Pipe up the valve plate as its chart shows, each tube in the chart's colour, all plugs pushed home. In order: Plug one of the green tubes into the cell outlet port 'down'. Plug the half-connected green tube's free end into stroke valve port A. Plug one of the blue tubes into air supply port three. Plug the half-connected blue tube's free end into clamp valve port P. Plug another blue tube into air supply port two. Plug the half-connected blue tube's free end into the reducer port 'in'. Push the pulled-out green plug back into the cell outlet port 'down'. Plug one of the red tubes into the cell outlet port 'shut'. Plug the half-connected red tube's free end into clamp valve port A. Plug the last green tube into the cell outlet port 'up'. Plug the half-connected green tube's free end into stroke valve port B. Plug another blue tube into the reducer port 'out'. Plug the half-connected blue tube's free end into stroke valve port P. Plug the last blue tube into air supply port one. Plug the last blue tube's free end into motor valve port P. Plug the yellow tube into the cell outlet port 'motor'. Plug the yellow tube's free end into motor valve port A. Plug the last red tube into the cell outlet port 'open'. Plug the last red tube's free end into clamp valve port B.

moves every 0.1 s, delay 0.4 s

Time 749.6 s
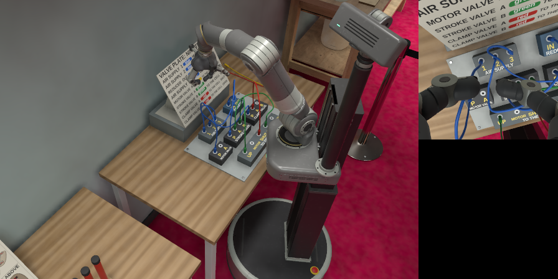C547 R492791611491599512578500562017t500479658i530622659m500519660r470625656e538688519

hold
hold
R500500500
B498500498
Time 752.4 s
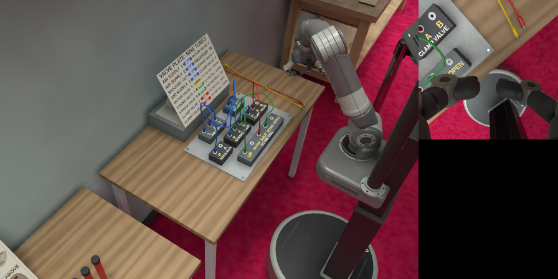C547 R608800635497599516598500520017t500479658i530622659m500519660r470625656e600690535

R508538524493486498500e488526548
R510542526491483497500e489533552
R511546527491481496500e494539556
R512550531490478495500
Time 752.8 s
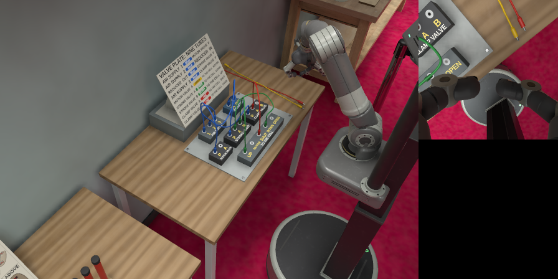C547 R610806638497599512596500527017t500479658i530622659m500519660r470625656e599693543

R512550530491479494500
R510545527493483495500
R507535520496489497500
R506525514499494498500
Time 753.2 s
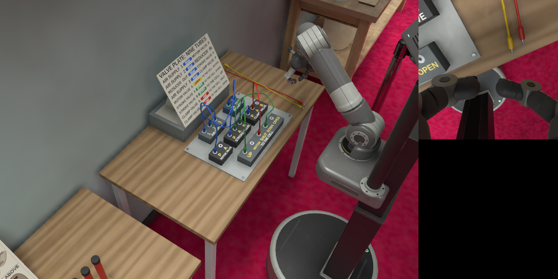C547 R615826650502600496584500554017t500479658i530622659m500519660r470625656e595711568

R503514508
R501504503
hold
R500499500
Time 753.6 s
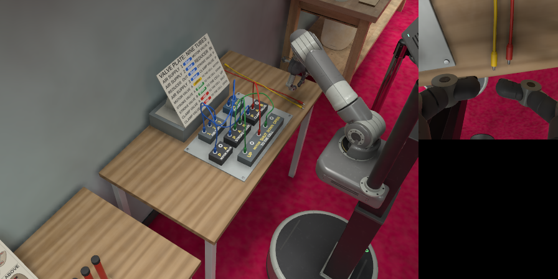C547 R619843659510599488573501569017t500479658i530622659m500519660r470625656e596726582

hold
R501508499499500498500
R504520497497499495500
R505533496495499491500
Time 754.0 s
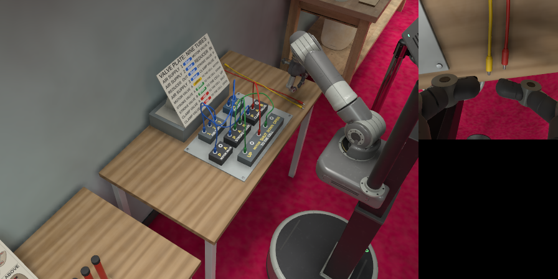C547 R619844660510599490573500569017t500479658i530622659m500519660r470625656e596727583

R505542495494499487500
R504543495494499487500
R503538497496499491500
R503528499498500495500
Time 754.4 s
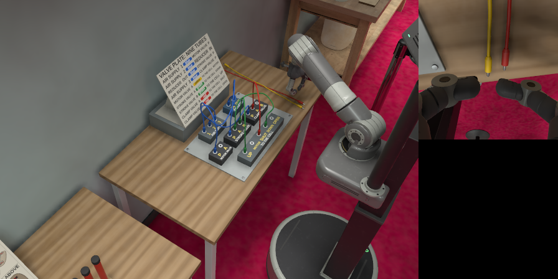C547 R620852659517597485572498569017t500479658i530622659m500519660r470625656e594735585

R501519499
R500511500
R499507499t500505500i500502498m500497502
hold
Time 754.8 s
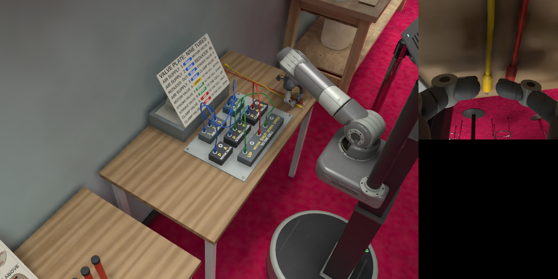C547 R622869658531592478571493570017t500479658i530622659m500519660r470625656e590753589

Rt500505500
Rt500505499i500503497m500499503
Rm500499503
Rt500504500
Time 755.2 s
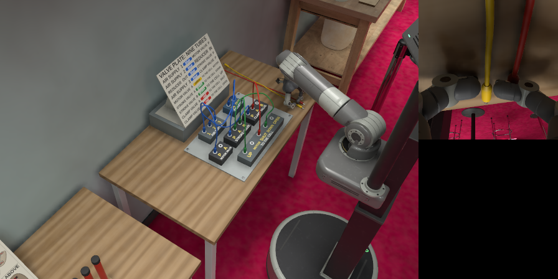C547 R622870658532592479571491570009t500482658i530622660m500513657r470625656e590754589

Rt500504500m500499503
Rt500504500m500499503
Rt500504500m500499503
Rt500505500m500498503
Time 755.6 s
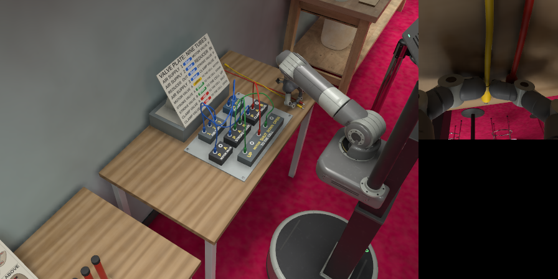C547 R622870658532593480571491570001t500486658i530621660m500510657r470625656e590754589

Rm500498502
Rt500501499m500501501
R500506499t500508494i500501499m500490494r500497503
Rt500514489i500498502m500480487r500494505
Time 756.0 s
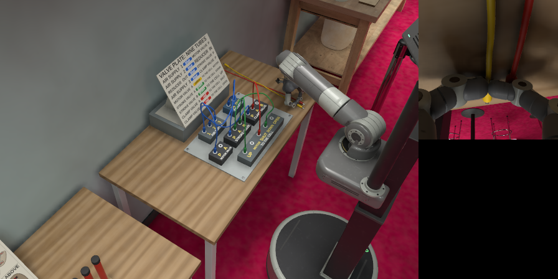C547 R622870658532593480571491570000t500489659i530621660m500509659r470625656e590754589

Rt500518486i500494505m500474482r500493506
Rt500518487i500493506m500476484r500492506
Ri500492506r500492506
Ri500493505m500477485r500492506
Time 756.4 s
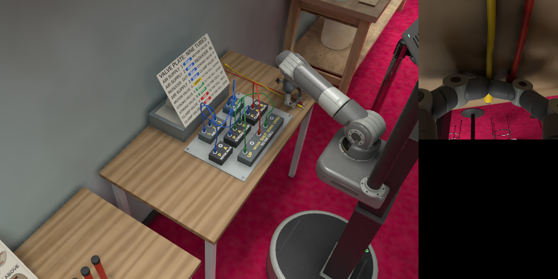C547 R622870658532593480571491570000t500490658i530620662m500508658r470623659e590754589

Rr500492505
Ri500494504r500492505
R500500501500500500500i500493505r500492505
Rt500517488r500492505
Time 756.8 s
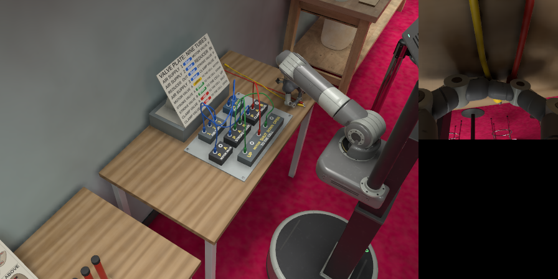C547 R622870658532593480571491570000t500491658i530614666m500507657r470613666e590754589

Ri500494504r500492505
R500501499i500496502r500491504
hold
R500500500500500500500i500495503r500495502
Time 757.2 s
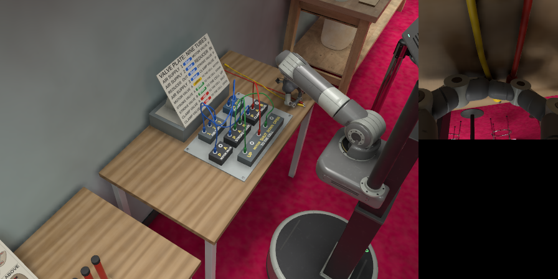C547 R622870658533593481571489570000t500491658i530612668m500507657r470604672e589754588

Ri500492505
Ri500492505
Ri500492505
Rt500515488i500494503m500478486r500502499
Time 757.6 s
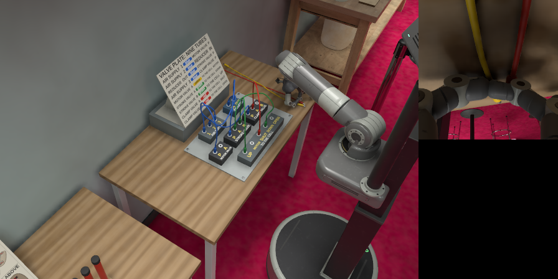C547 R622870658533592481571489570000t500491658i530611668m500507657r470595676e589754588

Rt500507493i500502498m500488493r500512494
Rt500495499i500510493m500503501r500520489
Rt500489501m500511503r500523486
Rt500490501i500511492r500519487
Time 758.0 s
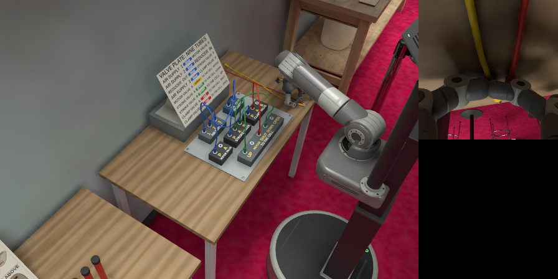C547 R622870659533592482571488570000t500491658i530608670m500507657r470594676e589754588

Rt500493500i500510492m500510503r500513490
Rm500507502
Rm500505502
hold
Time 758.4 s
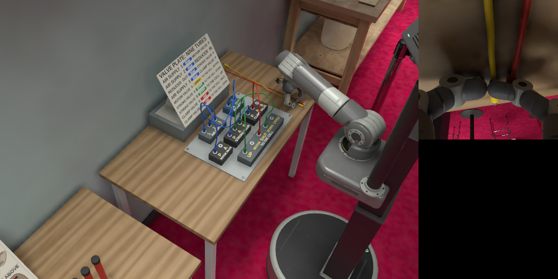C547 R622870658533593481570489570007t500483658i530618663m500514658r470618663e589754588

Rm500503502
R500497499499500502500
R500488498499500505500
R500476498501499508500
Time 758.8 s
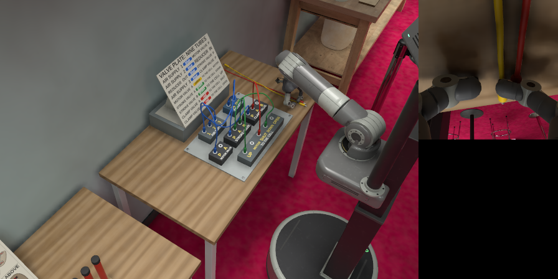C547 R622870658533593481570489570016t500480657i530625657m500519660r470624657e589754588

R500464498504499510500m500498499
R500458499505500511500
R501460500505500510500
R501468501504500508500
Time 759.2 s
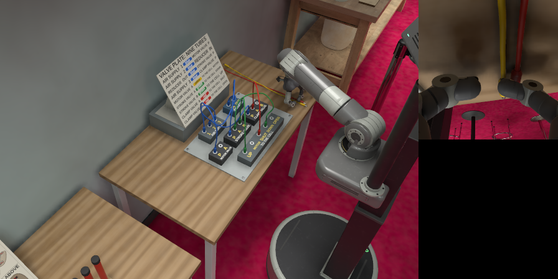C547 R622865658527595482571494571018t500480658i530625657m500521661r470624657e591746588

R500477500502500505500
R500485500501500503500
R500493500
hold
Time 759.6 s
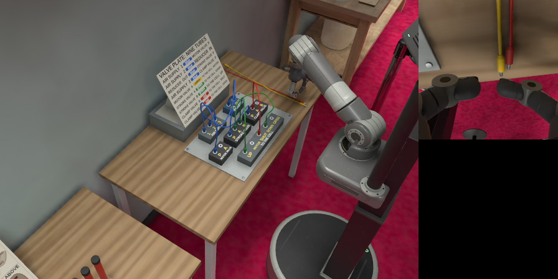C547 R622848658512599490571499571017t500479658i530625657m500519660r470624657e597727583

hold
R503514503498498496500
R506527505496495492500
R507537507494493489500
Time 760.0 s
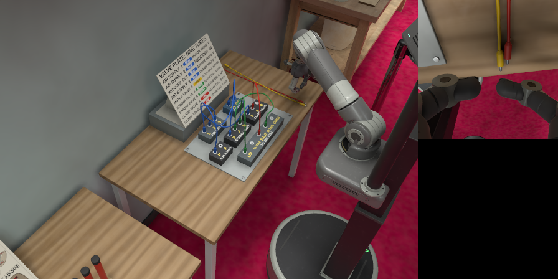C547 R622844658509599491571500571017t500479658i530625657m500519660r470624657e598724582

R506540507494493487500
R505540504496494488500
R503536503498495491500
R501527501
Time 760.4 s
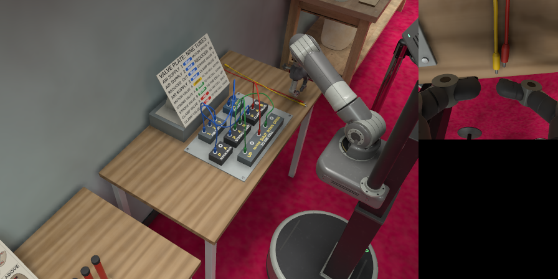C547 R624854660520597486566497575017t500479658i530625657m500519660r470624657e595735587

R500518500500499499500
R499511499t500504500m500498502
Rm500499504
Rt500504500m500500505
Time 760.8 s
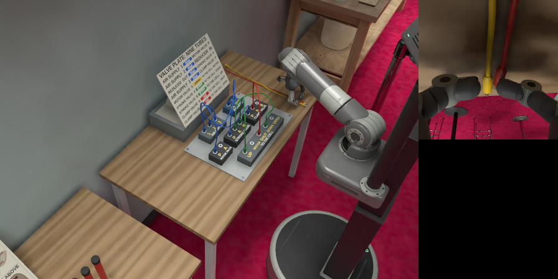C547 R626869661535592483560492580015t500479658i530625657m500517658r470624657e592752590

Rt500504500
Rt500504500m500501505
Rt500504500
Rt500504500
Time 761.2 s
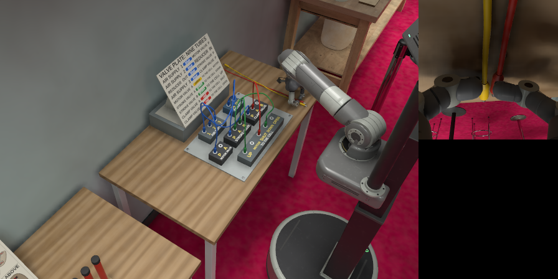C547 R627870662535592484560491580009t500483658i530625657m500515655r470624657e592753591

Rt500504500
Rt500504500
Rt500504500m500505505
Rt500504500
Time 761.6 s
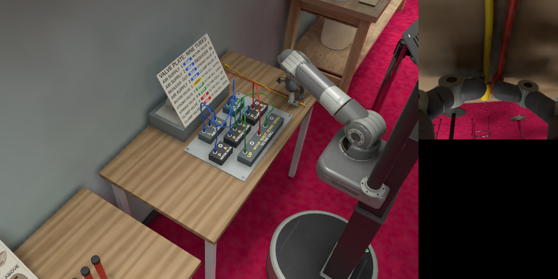C547 R627870662535592484560491580005t500487658i530625657m500515655r470624657e592753590

Rt500504500
Rt500504500m500505505
Rt500499500m500505505
R500508498t500503497i500498502m500498502r500499501
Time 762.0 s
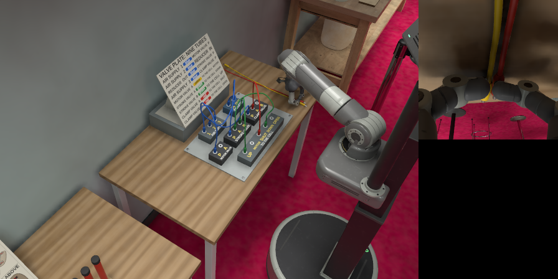C547 R626870662535592484560491580002t500491658i530625657m500515655r470624657e592753590

Rt500508494i500495504m500489498r500496504
Rt500514489i500492507m500480492r500492507
Rt500514490i500492506m500480492r500491507
Ri500492506r500492506
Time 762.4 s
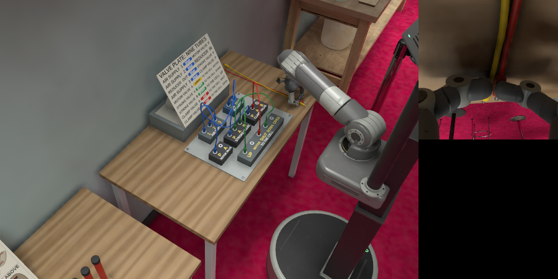C547 R626870662535592484559491580001t500492658i530625657m500516654r470624657e592753590

Ri500492506r500492506
Rt500513491i500492505r500492505
Ri500492505r500492505
Rt500514491i500492505m500481492r500493504
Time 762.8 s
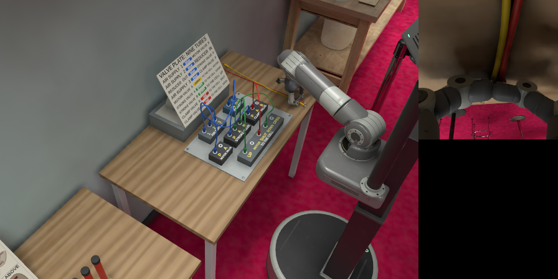C547 R626870662535592484559492580000t500495655i530616664m500513653r470615665e592753590

Ri500492505r500493504
Ri500492505r500493504
Ri500492505r500494503
Ri500492505r500495502
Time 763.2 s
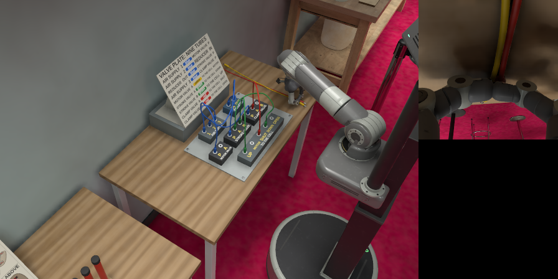C547 R626870662535592485559491580000t500495655i530613666m500513654r470606671e592753590

Ri500492505
Ri500492505r500496501
Rr500497501
Ri500492505
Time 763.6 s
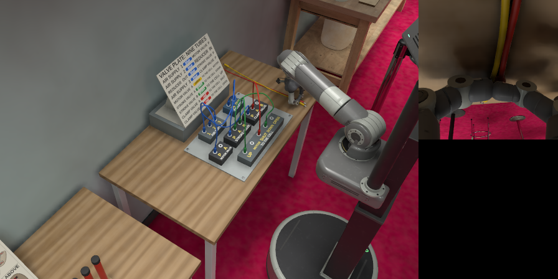C547 R626870662535592485559490580000t500495656i530611667m500513654r470597675e591753590

hold
Ri500492505
hold
R500501501500500500500i500492505m500481491
hold
Rt500515490i500492505m500480490
Ri500492505
R500500500500500500500i500492505m500479489
Rt500516489
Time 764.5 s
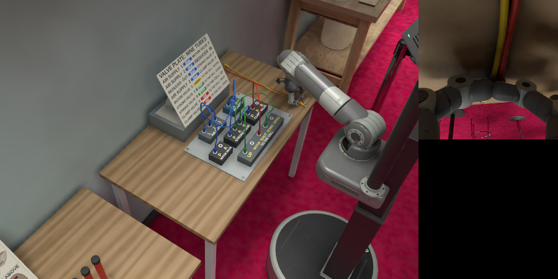C547 R626870662536592486559489580000t500495656i530608670m500512655r470595676e591753589

Ri500494503
Rm500478488
R500500500500500500500t500516488
Ri500494503
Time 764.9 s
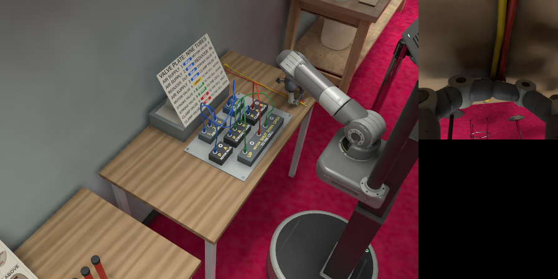C547 R626870663536592487559488580000t500495657i530605672m500512656r470595676e590752589

Ri500494503m500478487
Ri500494503
Ri500494503
Rt500514489i500496502m500479488r500502499
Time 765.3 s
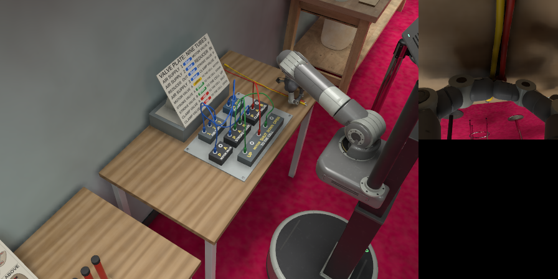C547 R626869663537592488559487580000t500496657i530603672m500512656r470595676e590752589

Rt500503495i500506497m500489495r500512494
Rt500488500i500512492m500502501r500519490
Rt500482502i500512492m500508504r500523486
Rt500484501i500516488m500510504r500519487
Rt500490500i500513491m500508503r500513490
hold
